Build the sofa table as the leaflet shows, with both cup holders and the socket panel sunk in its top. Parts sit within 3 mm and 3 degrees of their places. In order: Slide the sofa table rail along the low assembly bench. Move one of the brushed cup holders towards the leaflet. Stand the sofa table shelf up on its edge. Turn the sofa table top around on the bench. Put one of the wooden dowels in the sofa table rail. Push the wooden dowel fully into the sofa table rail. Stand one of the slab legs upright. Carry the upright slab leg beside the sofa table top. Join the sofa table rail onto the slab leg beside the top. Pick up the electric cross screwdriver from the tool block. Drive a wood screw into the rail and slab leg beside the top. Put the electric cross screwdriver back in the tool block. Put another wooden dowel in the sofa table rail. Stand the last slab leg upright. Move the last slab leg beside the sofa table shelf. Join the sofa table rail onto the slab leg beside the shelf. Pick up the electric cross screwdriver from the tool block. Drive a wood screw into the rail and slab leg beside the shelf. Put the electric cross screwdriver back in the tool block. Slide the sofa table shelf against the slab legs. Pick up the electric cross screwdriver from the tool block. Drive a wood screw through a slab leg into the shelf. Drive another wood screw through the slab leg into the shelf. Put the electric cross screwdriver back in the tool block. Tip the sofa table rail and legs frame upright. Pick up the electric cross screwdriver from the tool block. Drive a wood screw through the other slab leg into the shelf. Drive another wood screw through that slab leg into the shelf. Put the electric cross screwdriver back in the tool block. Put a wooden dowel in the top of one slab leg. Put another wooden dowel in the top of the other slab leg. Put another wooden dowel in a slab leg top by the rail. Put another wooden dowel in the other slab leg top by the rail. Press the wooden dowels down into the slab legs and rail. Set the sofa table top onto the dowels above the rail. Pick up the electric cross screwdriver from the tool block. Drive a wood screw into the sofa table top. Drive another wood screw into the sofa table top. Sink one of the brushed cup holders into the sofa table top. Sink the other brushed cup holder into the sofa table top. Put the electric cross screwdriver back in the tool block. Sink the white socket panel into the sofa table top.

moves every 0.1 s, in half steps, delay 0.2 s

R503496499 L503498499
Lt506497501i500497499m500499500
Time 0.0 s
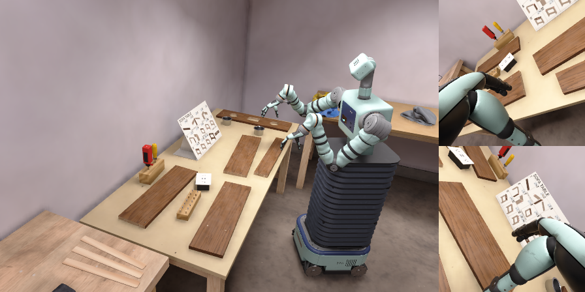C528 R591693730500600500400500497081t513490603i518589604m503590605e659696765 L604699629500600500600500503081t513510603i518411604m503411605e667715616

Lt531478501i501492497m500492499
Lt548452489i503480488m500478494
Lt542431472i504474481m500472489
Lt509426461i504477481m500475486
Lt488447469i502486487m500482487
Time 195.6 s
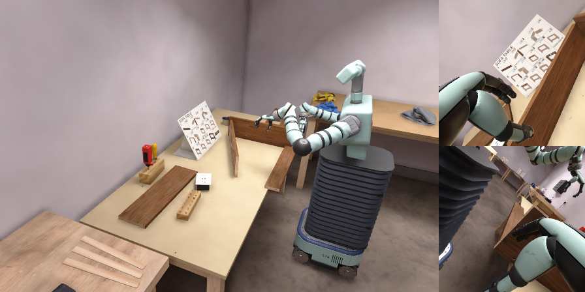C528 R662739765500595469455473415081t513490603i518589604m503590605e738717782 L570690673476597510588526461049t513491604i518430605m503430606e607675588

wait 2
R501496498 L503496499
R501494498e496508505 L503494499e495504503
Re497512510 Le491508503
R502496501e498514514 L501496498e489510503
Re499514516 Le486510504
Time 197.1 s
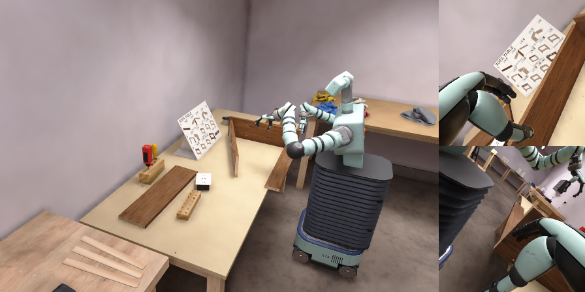C528 R662738765500595470454473415081t513490603i518589604m503590605e738725791 L570689673476597510588526461049t513491604i518430605m503430606e600681590

Re489520526 Le482518511
Re488520524 Le482518511
Re489518522 Le484518510
R501498498e490516518 L503498499e486518510
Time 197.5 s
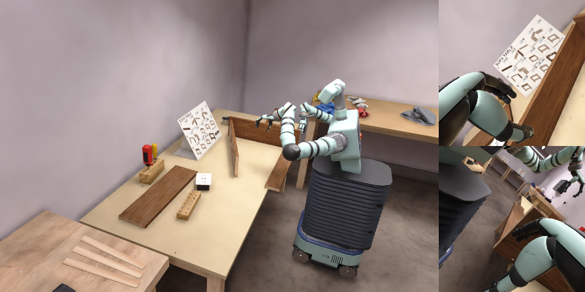C528 R662738765500595470455473415081t513490603i518589604m503590605e737730797 L570689673476597510588526461049t513491604i518430605m503430606e596684591

Re489514515 Le489516509
Re490512511 Le489514509
R503500499e493510510 L501500498e491514508
Re494506506 Le494512506
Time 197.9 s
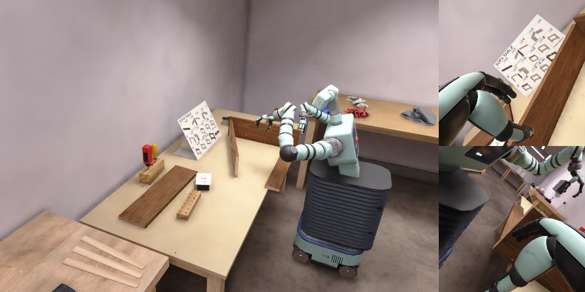C528 R661738765500595470455473415081t513490603i518589604m503590605e736733800 L570689673476597510588526461049t513491604i518430605m503430606e594687593

hold
hold
hold
hold
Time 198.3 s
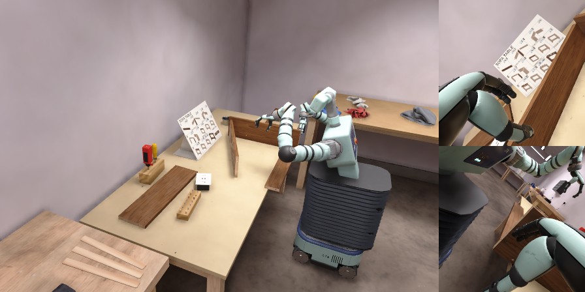C528 R661738765499595469455472415081t513490603i518589604m503590605e735735802 L570689673476596510588526461049t513491604i518430605m503430606e592689594

hold
hold
hold
L503498499
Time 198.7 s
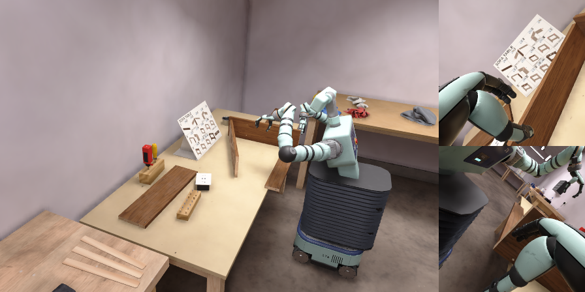C528 R662738765500595469455472415081t513490603i518589604m503590605e735735802 L570689673476597510588526461049t513491604i518430605m503430606e592689594

hold
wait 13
R498492499500504500500
R491488501500508500500
R485482501502514501500
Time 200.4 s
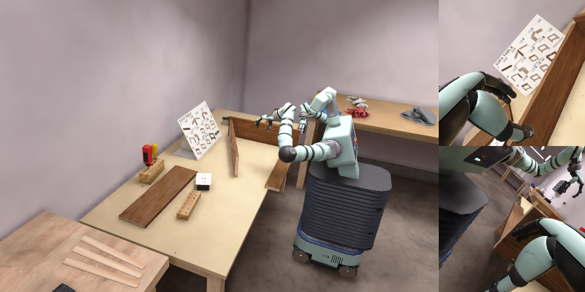C528 R661738765499595469454472416081t513490603i518589604m503590605e735735802 L570690673476597510588526461049t513491604i518430605m503430606e592689594

R480474502502522501500
R473466504504528501500
R467460504504534501500
R465458503504536501500e481480515
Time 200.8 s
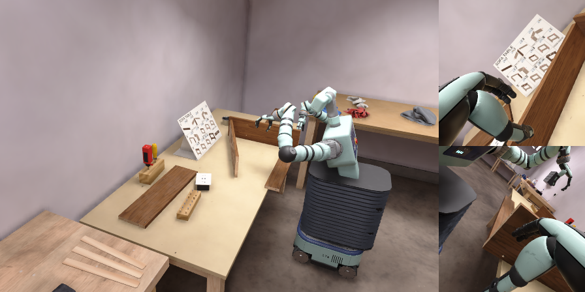C528 R657734766495596471443473422081t513490603i518589604m503590605e734733803 L570690673476597510588526461049t513491604i518430605m503430606e592689594

R465456503504536501500e481476515
R463458505504536501500
R463458505503538503500
R465458503503538503500
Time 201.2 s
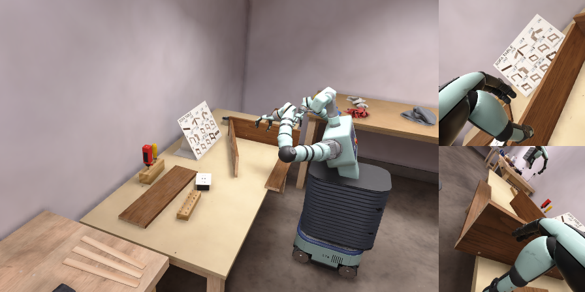C528 R648725767488596476424476440081t513490603i517589604m503590605e731728806 L569689673476597510588526461049t513491604i518430605m503430606e592689594

R465456503504536501500
R463456505504536501500
R463458505503536503500
R463458503505538504500
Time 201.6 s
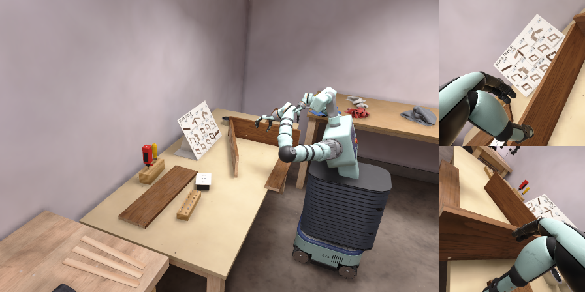C528 R640716769482597483410477463081t513490603i518589604m503590605e728716810 L570690673476597510588526461049t513491604i518430605m503430606e592689594

R465458503506538502500
R465456505504536501500
R463456505503536503500
R463458505503538503500
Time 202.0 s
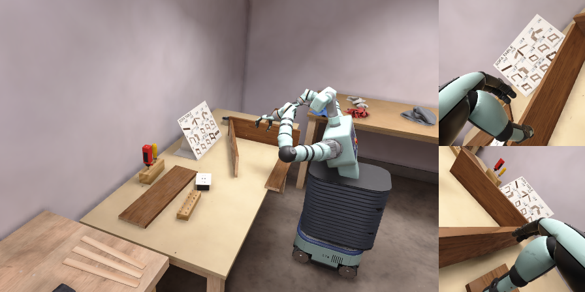C528 R632708770478597492404477486081t513490603i518589604m503590605e725696811 L570690673476597510588526461049t513491604i518430605m503430606e592689594

R465458505504538501500
R465458505504536501500
R465458503504534501500
R470464503504530501500
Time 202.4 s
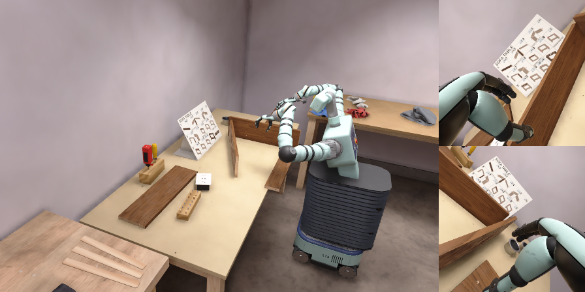C528 R623699772476597500404476513081t513490603i518589604m503590605e723667801 L570690673476597510588526461049t513491604i518430605m503430606e592689594

R476472503503526503500e469450454
R484478503503518503500e474476475
R489484501501510503500e479488487
R496492501502506501500e485494493
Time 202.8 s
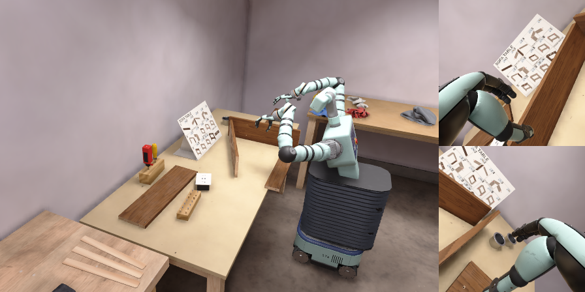C528 R615691773477597509410475536081t513490603i518589604m503590605e717649788 L569690673476597510588526461049t513491604i518430605m503430606e592689594

Re492496498
hold
hold
hold
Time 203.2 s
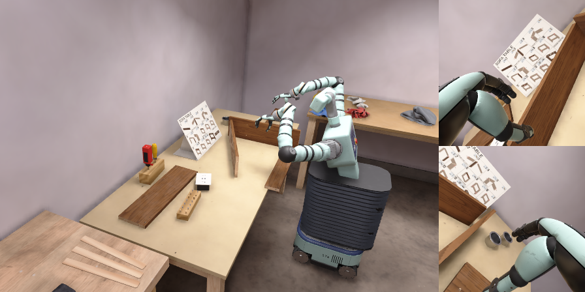C528 R614690773477597511411474539081t513490603i518589604m503590605e715648786 L569690673476597510588526461049t513491604i518430605m503430606e592689594

hold
R504498501
hold
hold
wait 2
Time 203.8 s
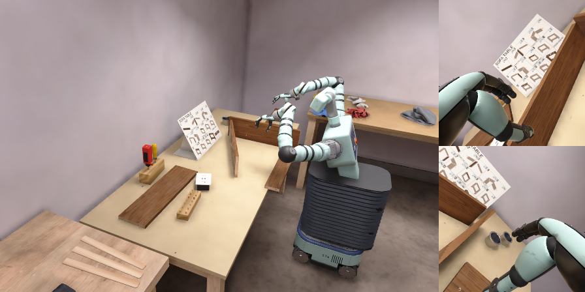C528 R614690773477597511411474539081t513490603i518589604m503590605e715648786 L570690673476597510588526461049t513491604i518430605m503430606e592689594

B501502501
B503506502
B505510503
R499496496500500500500 B508515505
B511520507
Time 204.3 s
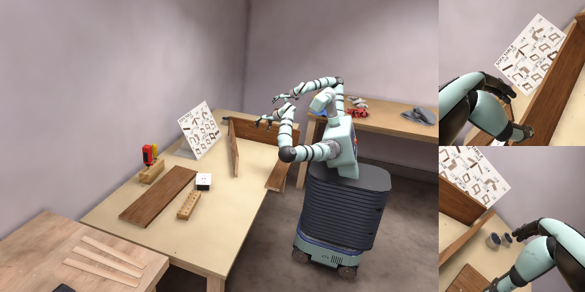C528 R613690772477597511411474538081t513490603i518589604m503590605e714648785 L568689671476597510588526461049t513491604i518430605m503430606e592689593

B513525508
B515529510
B517533511
B520537512
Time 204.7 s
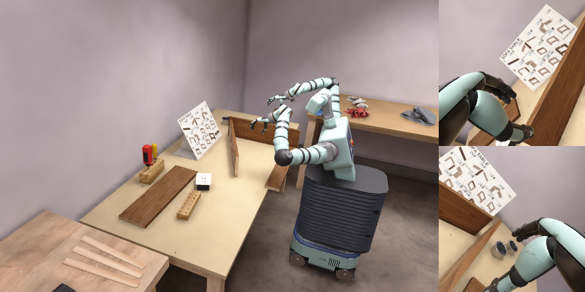C528 R601690763476597510411474536081t513490603i518589604m503590605e704648779 L560690661476597510589526463049t513491604i518430605m503430606e585689584

B522541514
B523544515
B525547516
B527551517
